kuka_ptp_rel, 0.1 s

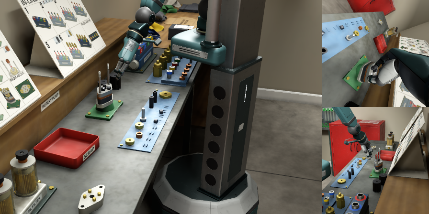R joints -86 26 120 -5 -37, 109 533 937, 37 11 -92, -41 91 -5, 13, tips 15 27 124, 16 67 125, 6 44 74. Torso joints 637. Base. Camera -883 1559 1472, 55 -72 -42, -78 -62 3

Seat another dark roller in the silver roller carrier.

PTP_REL {A1 -0.06, A2 0.02, A3 -0.02, A4 0.01, A5 0.03}
GRIP(13.1)
SET_base({forward -1.1, left 0.0, turn_left -0.06})
